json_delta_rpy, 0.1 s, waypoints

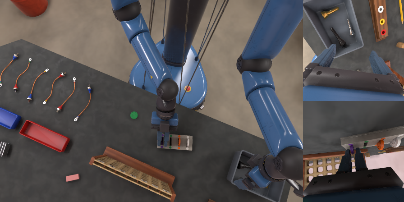R 503 28 38, 76 13 -63, -17 99 0, 15. L 540 327 139, 23 3 -97, 76 -63 16, 94. Camera 525 -10 855, -20 -5 -98, -24 97 0

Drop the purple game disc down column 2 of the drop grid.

{"right": {"position": {"x": 0.2, "y": 0.8, "z": 0.2}, "rotation": {"roll": 0.0, "pitch": 0.1, "yaw": 0.0}, "grip": 0.00}, "left": {"position": {"x": 0.2, "y": 0.0, "z": -0.2}}}
